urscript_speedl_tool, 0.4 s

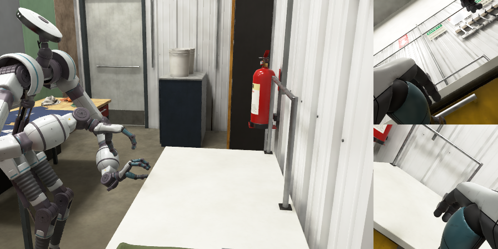R -304 540 1545, 41 91 -2, 91 -41 -4, 81, tips 21 8 153, 30 108 155, 6 109 154. L -233 770 1802, 98 13 -16, -13 99 2, 30, tips 22 -33 153, 30 -83 154, 5 -84 155. Base. Camera 1502, 0 26 97, 100 0 0

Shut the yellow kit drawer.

speedl(in_tool([0.000, 0.000, 0.000, 0.00, 0.00, 0.00]), a=5) # right
rq_move(82) # right
set_thumb([0.000, 0.000, 0.000]) # right
set_index([0.000, 0.000, 0.000]) # right
set_middle([0.000, 0.000, 0.000]) # right
speedl(in_tool([-0.012, -0.013, -0.064, -0.17, 0.03, 0.00]), a=5) # left
rq_move(124) # left
set_thumb([0.000, 0.036, 0.000]) # left
set_index([0.000, -0.036, 0.000]) # left
set_middle([0.000, -0.036, 0.001]) # left
set_base([0.000, 0.000, 0.000])
